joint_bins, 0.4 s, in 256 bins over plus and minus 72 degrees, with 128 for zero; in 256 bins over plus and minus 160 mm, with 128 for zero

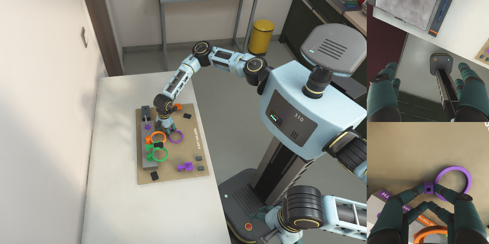R joints 63 76 -86 97 -99 69 93, 429 -409 34, 0 1 -100, -34 94 1, 15, tips 18 -13 130, 19 18 131, -19 6 127, -19 -6 127. L joints 134 56 -114 102 -64 98 -47, 442 265 356, 0 0 -100, 0 -100 0, 112, tips 19 66 131, 19 -66 131, -19 -66 131, -19 66 131. Torso joints 780. Base. Camera 741 283 1066, -32 -53 -78, -86 52 0

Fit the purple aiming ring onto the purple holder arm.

136 133 135 134 133 141 123 1 128 128 128 128 127 127 128 127 128 128 129 128 128 128 128 128 128 128 128 255 128 128 128 128 128 128 128 128 128 128 128 128 128 128 128 128
